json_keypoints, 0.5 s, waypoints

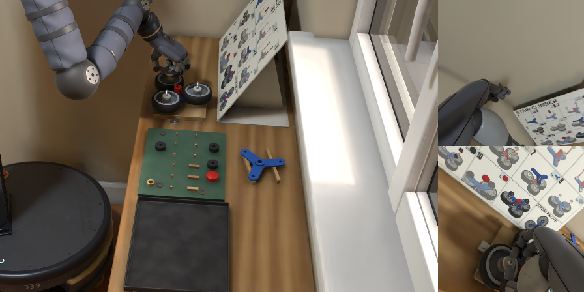R 425 -110 823, -7 1 -100, 96 -26 -7, 7, tips 18 30 107, 18 61 108, 6 43 69, -10 41 61, -22 40 55. L 610 -23 1313, 0 0 -100, -100 0 0, 96, tips 15 12 123, 21 -106 124, 4 -106 125, -13 -107 122, -28 -104 102. Camera 111 -1605 1815, 24 74 -63, 97 -24 8
{"right": {"points": [433.1, -111.4, 942.2, 412.1, -106.5, 823.4, 438.2, -113.4, 821.6], "thumb": [17.9, 30.2, 106.8], "index": [18.5, 61.2, 108.3], "middle": [6.5, 43.3, 69.1], "ring": [-9.6, 41.0, 61.3], "little": [-21.6, 40.2, 55.1]}, "left": {"points": [610.5, -23.0, 1432.6, 552.3, -23.0, 1312.6, 668.3, -22.9, 1312.5], "thumb": [15.0, 12.0, 123.1], "index": [21.1, -105.7, 124.2], "middle": [4.0, -106.2, 125.3], "ring": [-12.5, -106.9, 121.5], "little": [-28.1, -104.4, 102.2]}}

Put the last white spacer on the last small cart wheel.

{"right": {"points": [433.2, -111.9, 927.9, 413.7, -107.3, 808.9, 437.2, -113.5, 807.4], "thumb": [18.0, 31.5, 105.7], "index": [18.9, 58.3, 107.2], "middle": [6.5, 43.3, 69.0], "ring": [-9.7, 41.1, 61.2], "little": [-21.4, 40.2, 55.1]}, "left": {"points": [610.4, -23.1, 1432.6, 552.3, -23.1, 1312.7, 668.3, -23.0, 1312.5]}}
